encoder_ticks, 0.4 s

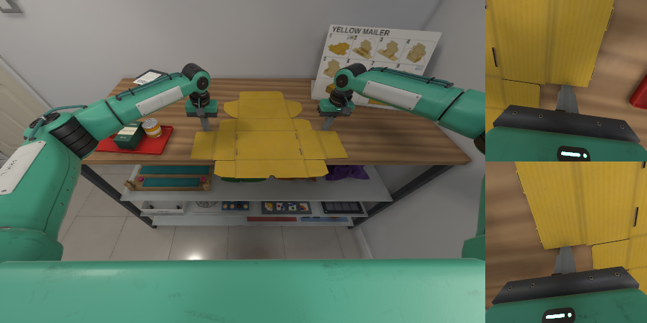R joints 91 47 -99 80 92 -82 34, 680 -346 872, 0 0 -100, 1 100 0, 0. L joints 79 28 -79 80 78 -94 50, 679 145 872, 0 1 -100, 1 100 1, 0. Torso joints 571. Base. Head 0 52. Camera 130 -1 1355, 61 0 -79, -1 -100 0
3084,2582,923,2962,3092,1117,2431,0,2943,2364,1147,2960,2940,981,2620,0,571,0,0,2048,2044,2640

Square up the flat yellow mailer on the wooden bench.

3109,2589,939,2986,3100,1083,2436,16,2972,2359,1170,2948,2967,940,2629,0,571,0,0,2048,2043,2640
